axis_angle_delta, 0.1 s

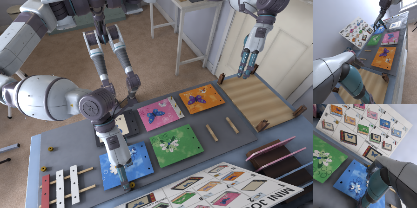R 881 -134 821, -1 0 -100, 100 -8 -1, 91, tips 17 -10 153, 30 52 80, 5 152 150. L 732 490 941, -1 0 -100, -72 69 0, 119, tips 22 14 152, 30 -130 154, 6 -130 154. Base. Camera 1129 -100 1449, -56 23 -80, 41 91 -3

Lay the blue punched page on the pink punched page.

right position: 0.0 0.0 -0.2; gripper: 9.0; thumb: 0.0 0.0 0.0; index: 0.0 0.0 0.0; middle: 0.0 0.0 0.0
left position: 0.0 0.0 0.0
